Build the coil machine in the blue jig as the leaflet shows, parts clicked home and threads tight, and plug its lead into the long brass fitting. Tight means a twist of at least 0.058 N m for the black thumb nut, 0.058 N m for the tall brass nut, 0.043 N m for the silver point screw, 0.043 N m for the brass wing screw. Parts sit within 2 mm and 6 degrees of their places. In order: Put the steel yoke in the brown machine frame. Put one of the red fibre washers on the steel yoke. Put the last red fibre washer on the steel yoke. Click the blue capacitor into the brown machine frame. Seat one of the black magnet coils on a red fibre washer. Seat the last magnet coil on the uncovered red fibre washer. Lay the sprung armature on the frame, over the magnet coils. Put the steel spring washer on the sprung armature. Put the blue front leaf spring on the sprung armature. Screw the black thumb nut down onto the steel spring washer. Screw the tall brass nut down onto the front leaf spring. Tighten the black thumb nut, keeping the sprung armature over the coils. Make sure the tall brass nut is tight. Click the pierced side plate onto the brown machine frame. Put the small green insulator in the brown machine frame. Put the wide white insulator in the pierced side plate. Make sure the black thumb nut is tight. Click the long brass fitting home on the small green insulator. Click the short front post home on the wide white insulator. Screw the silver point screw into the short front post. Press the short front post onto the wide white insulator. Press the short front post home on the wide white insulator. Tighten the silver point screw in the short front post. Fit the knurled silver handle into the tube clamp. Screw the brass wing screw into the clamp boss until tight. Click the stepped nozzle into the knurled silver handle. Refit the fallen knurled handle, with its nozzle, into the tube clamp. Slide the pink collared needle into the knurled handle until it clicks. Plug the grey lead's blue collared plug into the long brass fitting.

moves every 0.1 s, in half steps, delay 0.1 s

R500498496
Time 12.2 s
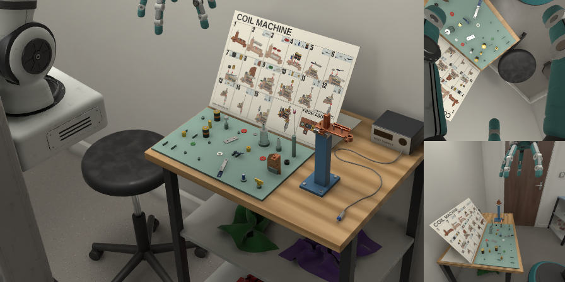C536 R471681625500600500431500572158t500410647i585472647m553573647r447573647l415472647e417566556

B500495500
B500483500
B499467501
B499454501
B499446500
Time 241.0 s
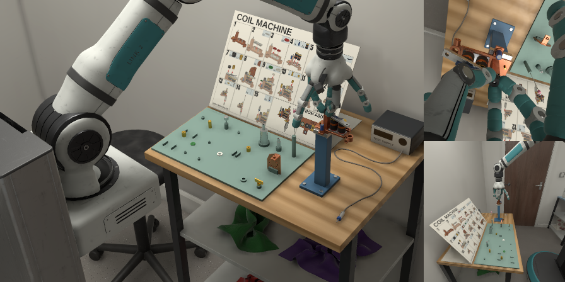C536 R556733592500600500480500598007t500489646i589471645m508508647r495510646l410471645e481621543

Rt498526481m480480480r515479481
Rt498526480
Rt498526480
Rt499526481m479481480r515479481
Rt499526481
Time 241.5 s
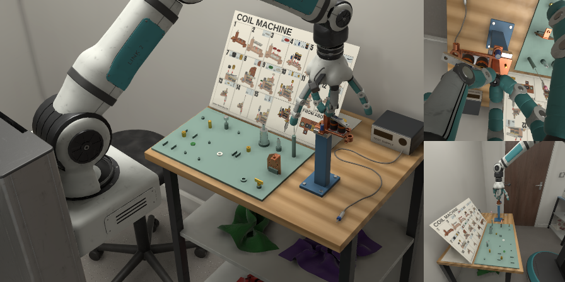C536 R556733592500600500486500599007t500489646i589471645m509508647r495510646l410471645e481621543

Rt499526481
R498500498t499526481
R498500498500498500500
R498500498500480500500
R498500498500460500500
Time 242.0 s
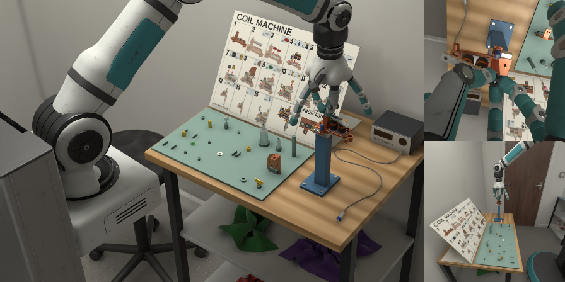C536 R556733592500600500485500599007t500489646i589471645m508509647r495510646l410471645e481621543

R498500498500466500500
hold
hold
R500498500500516500500t499525481m483479481r519479480
R500498500500534500500
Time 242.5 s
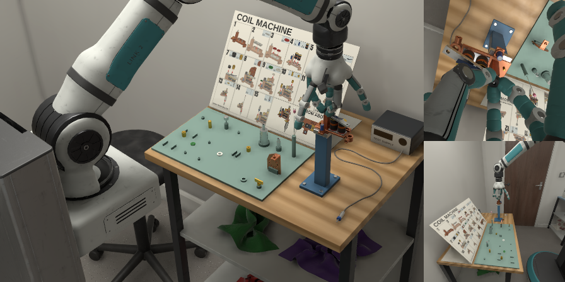C536 R556733592500600500466500594007t500489646i589471645m506510646r492510646l410471645e481621543

R500496498502558500500
R500496498502578498500
R500498498500588498500
R498498498500588500500
R500496498500588500500
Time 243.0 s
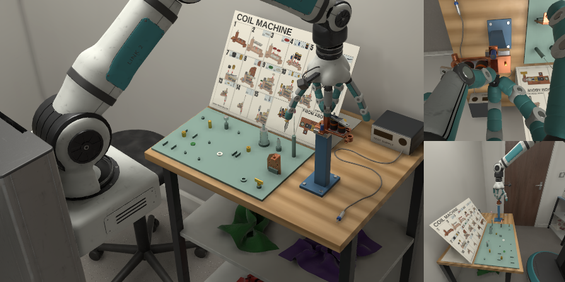C536 R556733592501600500530500595007t500489646i589471645m507509646r493510646l410470645e481621543

R500496498500584500500
R500498498500554500500
hold
hold
hold
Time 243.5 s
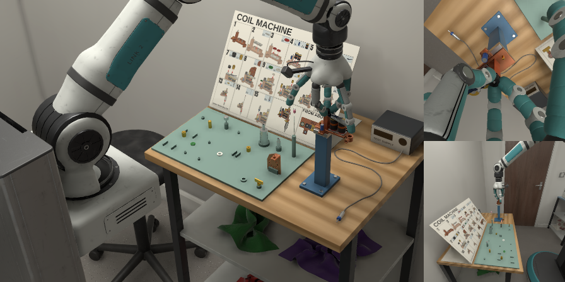C536 R556733592500600500571500571007t500489646i589471645m507509646r493510646l410470645e481621543

Rt499514491m490489491r510489491
Rt500501500m500499500r500499500
Rt500499500m500501500r500501500
Rm500501500r500501500
R498498498t500500499r500501499
Rt500500499m500501499
Rt500497499m502503499r498503499
Rt500497499
hold
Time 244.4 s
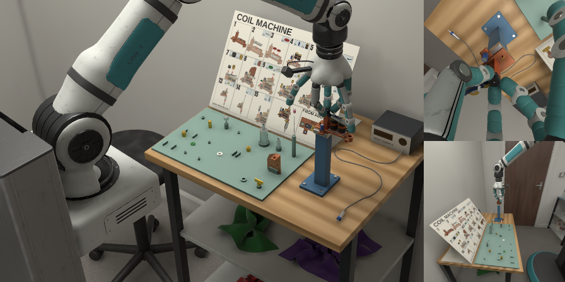C536 R556733592500600500571500571014t500485646i589471645m509512646r491513646l410471645e481621543

Rt500499501i511496494r499501501l489497493
Rt500499501i516495491l487496492
Ri516495490l487496492
Ri512496491l488496491
Ri508498493l490497492
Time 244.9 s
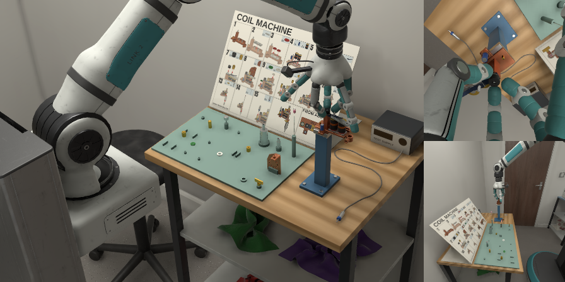C536 R556733592500600500571500571019t500483646i605466636m510514646r490514647l397467637e481621543

Ri506498495l492497493
R500486498500504500500l495498496
R500466498500510500500i502499498
R502456494500528500500l499500499
R503466490500554500500
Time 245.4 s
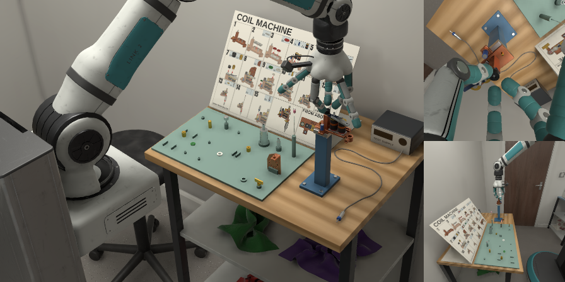C536 R556728592500600500577500563019t500483646i612463630m510514646r490514647l388463629e479619542

R507480488500574500500
R509488485500580500500
R509494483500580500500
R509496483500580500500
R509496485500580500500
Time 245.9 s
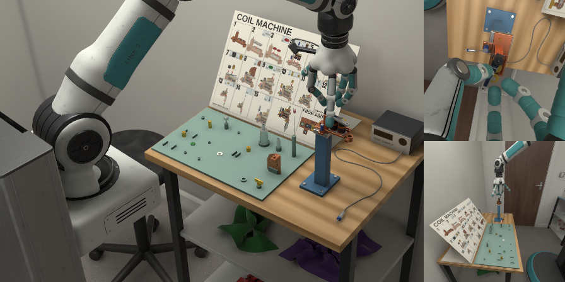C536 R558725588500600499600500497019t500483646i612463629m510514646r490514647l388463629e480619540

R507498486500582500500
R507500486500582498500
R507500486500580498500
R507498486502580500500
R507500486502582500500
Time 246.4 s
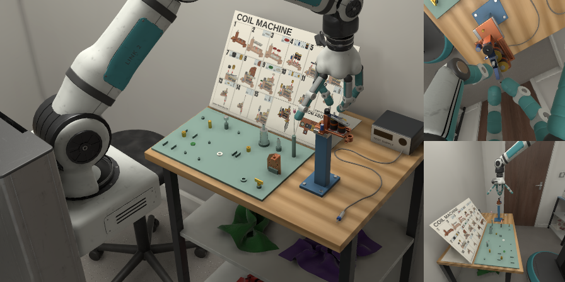C536 R561725585500600500571500429019t500483646i612463629m510514646r490514647l388463629e481619539

R507500488500582500500
R507502488500580500500
R507502488500580500500
R507502486500580500500
R507504486500580500500
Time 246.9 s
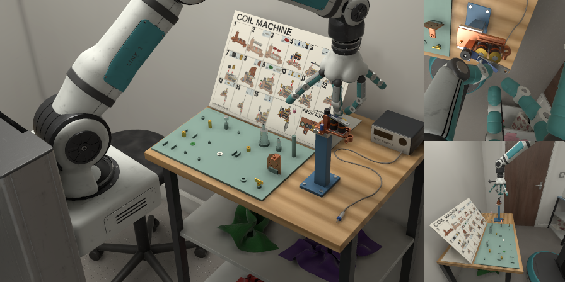C536 R563726582500600500503500400019t500483646i612463629m510514646r490514647l388463629e482619538

R507506486500580500500
R507510486500578500500
R507512488500572500500
R503514492500558500500
R502512494500540498500
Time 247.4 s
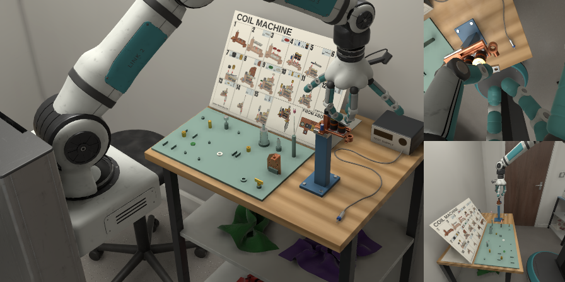C536 R565729579499600500441500420019t500483646i612463629m510514646r490514647l388463629e484621537

R500510496500522498500
R498504498500508500500
hold
hold
hold
hold
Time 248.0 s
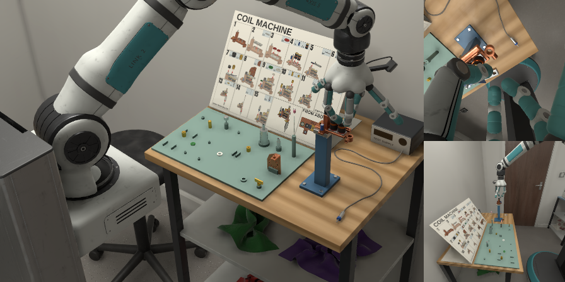C536 R565731579500600500433500426019t500483646i612463629m510514646r490514647l388463629e484621537

R500510498
R500520500
R498522500
R498514500
hold
hold
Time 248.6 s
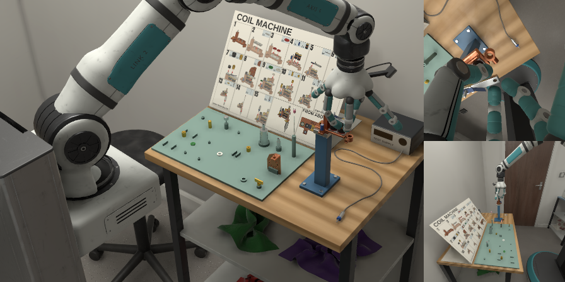C536 R565735579500600500433500426019t500483646i612463629m510514646r490514647l388463629e486623538

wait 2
Rt500501500m499499500r501499500
Rt500505500m497497500r503496500
hold
Rt500505500m497496500r503496500
Rt500499500m497496500r503495500
Rt500499500m501500500r503495500
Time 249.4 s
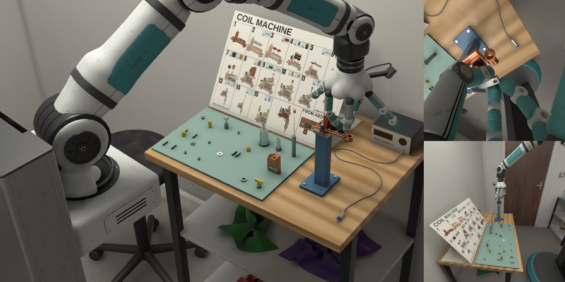C536 R565735579500600500433500426011t500487647i612463629m508512647r493511647l388463629e486623538

Rm501500499r504495499
Rt500505498m498497498r502498498l500500501
Rt500509496i496502504m495494497r503496496l503501503
Rt500507497i494502505m496495498r502497497l506502505
Rt500506497i494502505m496494497r503496497l508503507
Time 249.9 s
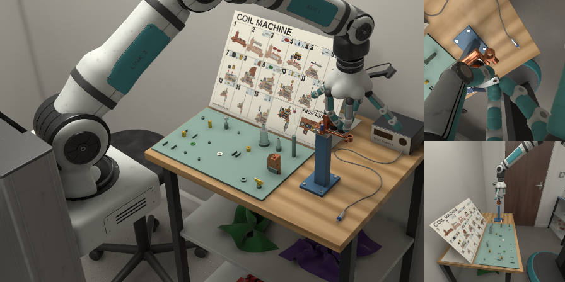C536 R565735579500600500433500426008t500488646i611464631m508511647r494509647l389464631e486623538

Rt500506497i494502505r503495497l506502504
Ri494502505l503501502
Ri494502505l501500501
Ri494502504
Ri495502503m498493497
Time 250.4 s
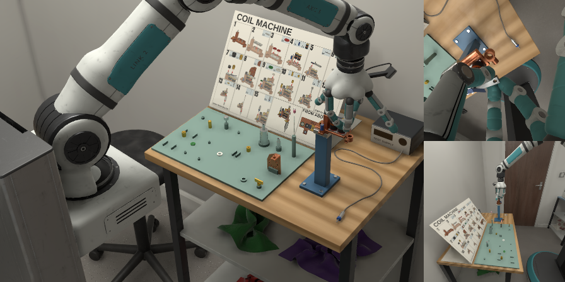C536 R565735579500600500433500426008t500488647i602467638m507511647r494509647l401468641e486623538

R500496498
R500494498i495501503
R500496500500496500500i495502503m497494496l501500500
R502496502500490500500t500507496i495502503m496493496r503494496
R504496504500488500500t500508496m496492495r504494496
R506496504500490498500i497501501m495491495r504493495
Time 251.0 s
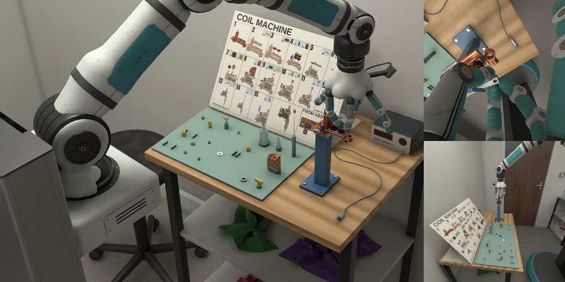C536 R565735579499600500436499424008t500488647i594470643m508511647r493509647l402468641e486623538

R504496504500494498500t500507496m495490494r505492494
Ri498500501r506491494
Rt500505497i498500501
hold
hold
R498496500502508500500
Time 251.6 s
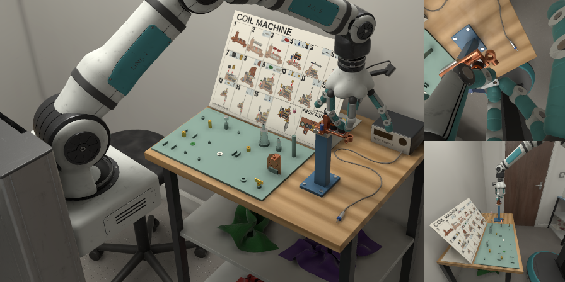C536 R566735579499600499439499420008t500490646i590471645m508512647r493510647l405469643e486624539

R496496498502514500500
R494496496502518498500
R492496495500516498500
R494496496500510500500
Rt500508496m494493495r504494496
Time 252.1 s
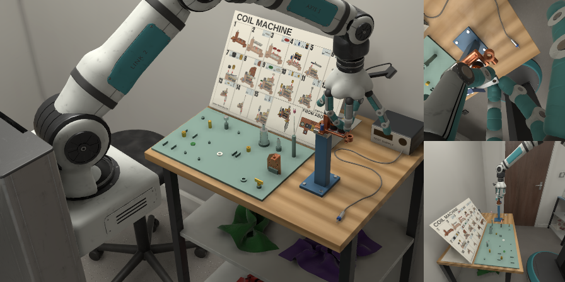C536 R565735579500600500431500428008t500487647i589471645m508509647r494508646l405469643e485623538

hold
hold
R498498498500496500500t500505498m497496498r502497499l498499499
R500500500500494500500t500500499m501500500r500499500l499500500
R500500500500494500500t500499500r500501500
Rm501500499r500501499
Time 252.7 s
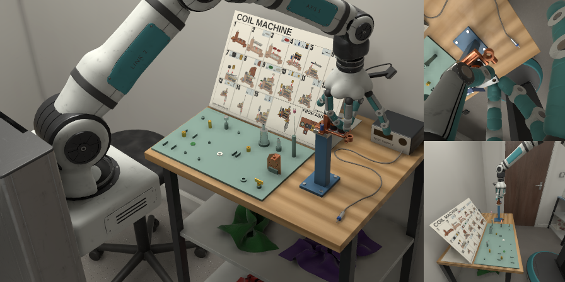C536 R565735579500600500431500427008t500487647i589471645m508510647r494509647l405469643e485623538

Rt500499500m501500499r499501499
Rt500499500i502500499m501501500r499501500l498499499
Rt500495500i504499498m502504500r496505500l496498497
Rt500496500r497504500
Rt500498500i507497496m501502500l493498496
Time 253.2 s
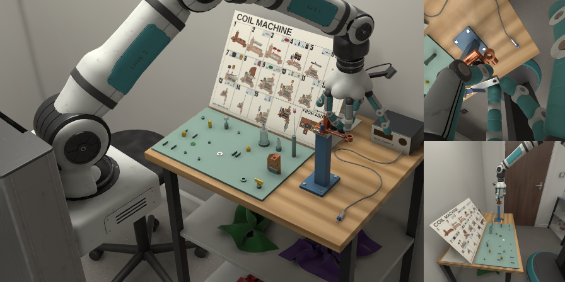C536 R565735579500600500432500426016t500483647i592470644m510512647r492512646l404468643e485623538

Ri512496492l489497492
Ri513496492
Ri512496491l492498493
Ri510497492l493498494
Rl493498494
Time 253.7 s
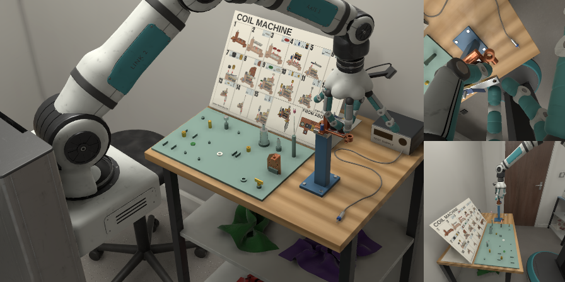C536 R565735579500600500432500426019t500482647i607465634m511514647r490514646l395466636e485623538

R498486498500496500500i504499497
R498468498500488500500i504499496
R496462502500468500500l497499497
R492470506500446500500i503499497
R491480511500432500500
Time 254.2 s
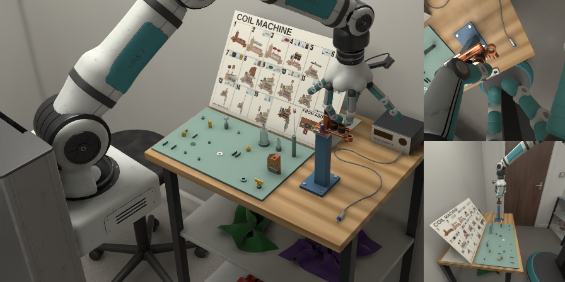C536 R564729580500600500451500413019t500482647i612464630m511514647r490514646l389464631e483621538

R491484511500426500500l498499497
R491488511500426500500l497499497
R489490511500426500500
R489492511500426500500
R489494511500426500500
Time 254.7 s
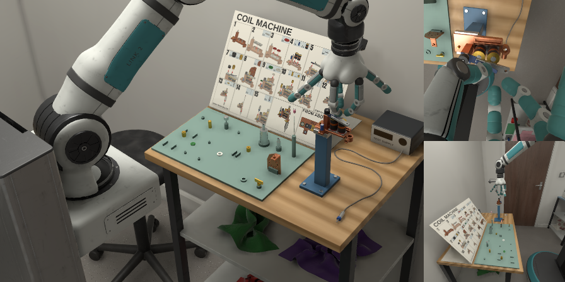C536 R562726583500600500517499402019t500482647i613463629m511514647r490514646l389464631e481619539

R489496511500426502500
R489496511500424502500
R491496511500424500500
R491496511502426500500
R489496511502426500500
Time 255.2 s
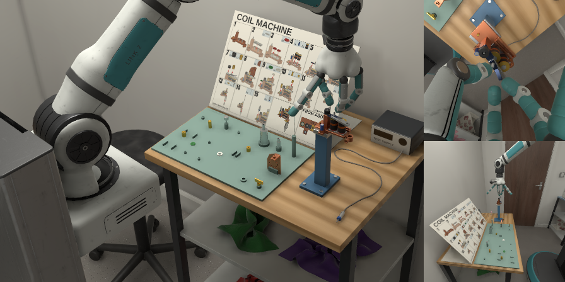C536 R560725587500600500577500436019t500482647i613463629m511514647r490514646l388464630e480619540

R489496511500426500500
R487500513500426500500
R487502513500426500500
R489506511500430500500
R491508509500438500500
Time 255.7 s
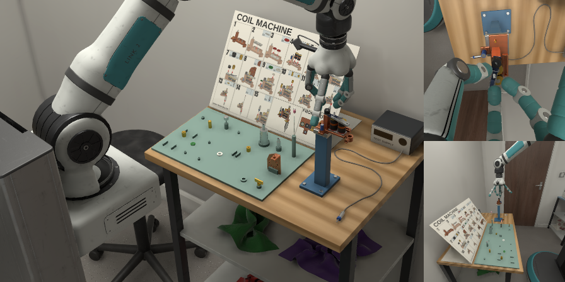C536 R557726590500600500600500498019t500482647i613463629m511514647r490514646l388464630e479618541

R494514506500454500500
R498514502500470500500
R498510500500484500500
hold
hold
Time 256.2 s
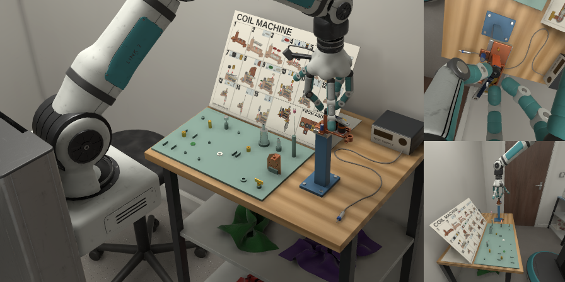C536 R556729592500600500597500524019t500482647i613463629m511514647r490514646l388464630e479620542

hold
R500508498
R500518498
R500520498
R500512500
R498506498r498502501
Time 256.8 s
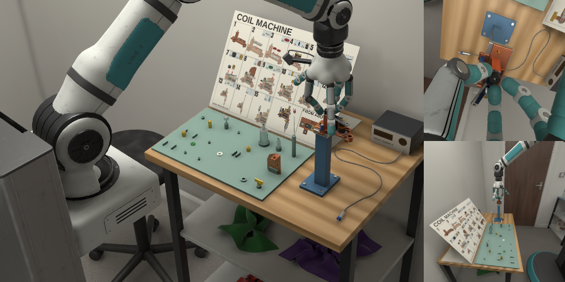C536 R556732592500600499597500523018t500482647i613463629m511514647r491513645l388464630e480621543

Rr498502502
R498502498
Rr497503503
hold
Rr496504503
R498504498
Rr496505503
Rr496505503
Rr495506503
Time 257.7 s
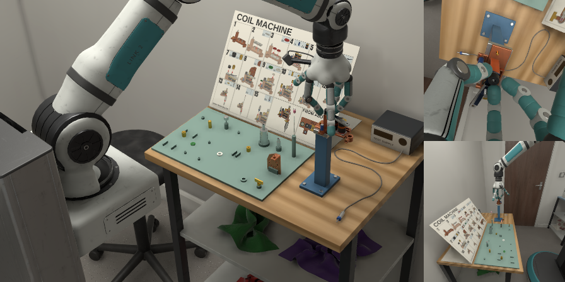C536 R556733592501600500597499523018t500482647i613463629m511514647r491512646l388464630e481621543

hold
Rt500503500m498499500r498503503l499500499
R498504496t500506500m496496500r501499502
Rt500506499r502498501
Rt500506500m497495500r502497501l498499498
Rt500501499m497495499r499501500
Rt500502499m499498499r500499500
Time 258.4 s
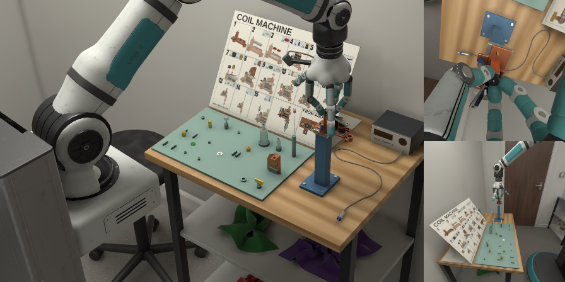C536 R556733592501600500597500523010t500487648i613463629m508510648r493511647l389464631e481621543

Rt500513492i497501503m493491493r506491494l501500500
Rt500524484i494502505m488484486r512483487l503501503
R498502496500492500500t500530477i494502505m484478480r516478481l506502505
R498500496500460500500i494502505m484479481r515478482l506502505
R498500496500424502500i494502505l506502505
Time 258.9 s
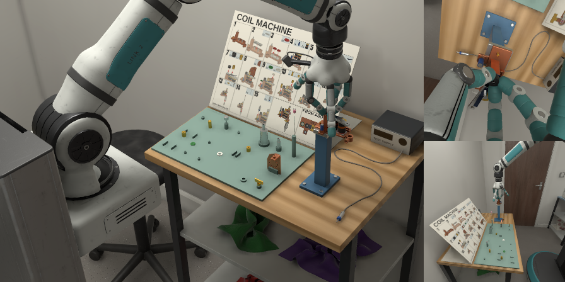C536 R556733592501600500594500535007t500489646i607465634m507509646r494510646l394465635e481621543

R500500496500406502500i494502505l506502505
R500500496500404500500t500528479i494502504
R500500496500404500500i494502504r513477482
R500500496500404500500i493502504
R500500496500402500500i493502504
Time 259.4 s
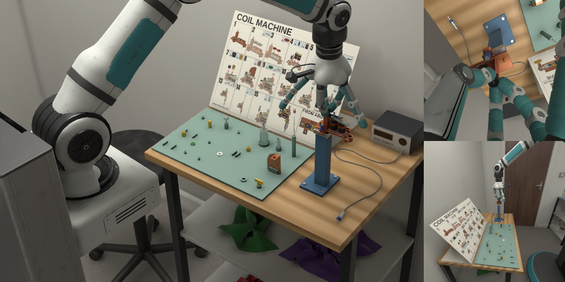C536 R556733592500600500541500591006t500489646i599468640m506509646r495511646l400467640e481621543

R500498496500410500500
R502500498500444500500i495502503m486479482r512477482
R504500498502478500500
hold
hold
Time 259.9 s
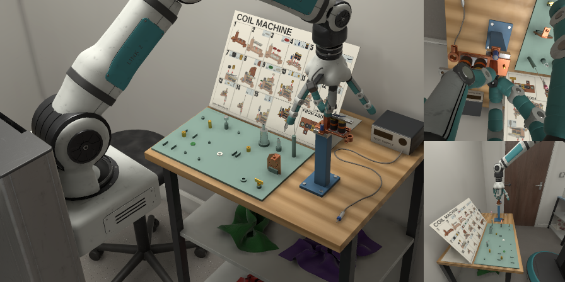C536 R555733592500600500489500599006t500489646i591471644m505509646r495511646l400467640e481621543

Rt500522485i499500500m490484488r510482487
Rt500508495i500500499m496494496r503493496
Rt500499500i501500500m500501500r499500500
Rr499500500
Rm500500499r499500500
Rt500500499m500500499r499500499
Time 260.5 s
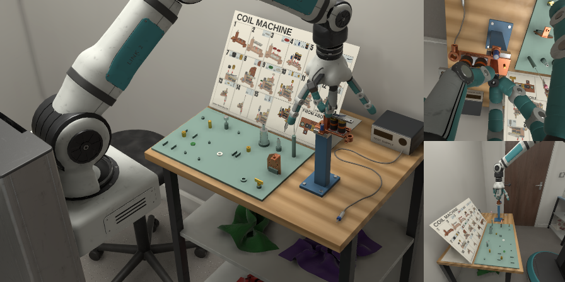C536 R556733592500600500489500599011t500487647i592471644m507511646r494512646l400467640e481621543

Rt500498499m501502499r498502499
Rt500497499r498503499
Rt500497500m500502500r499501500
Rt500499500m500502500
R498496498500508500500m500501500
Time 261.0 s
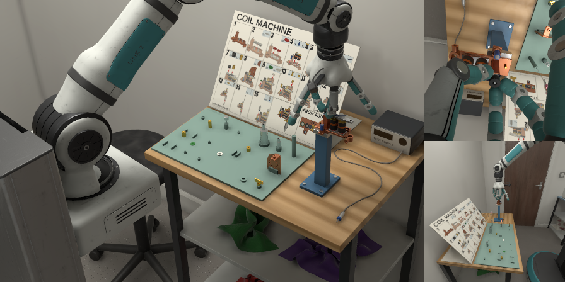C536 R556734592500600500490500599016t500484646i592471645m508513646r492514646l400467640e481621543

R498496498500540500500i504499498m501501500l498499498
R498498498500576500500t500499501i510496494m502501501r499500501l493498495
R500498498500592500500i510496493l490497492
R500498498500596500500i514495489r498500501l491497493
R500498498500596500500r499500500l493498494
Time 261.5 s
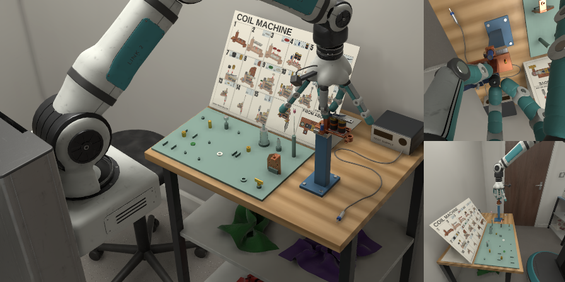C536 R556733592500600500543500590018t500483647i601467639m509514646r491514647l393465634e481621543

R498498498500596500500i511497491m501500500
R498498498500596500500i508497493
R498498498500590500500i505498496
R500500498500558500500i504499496r499499500
R498500496i504499496r497497500
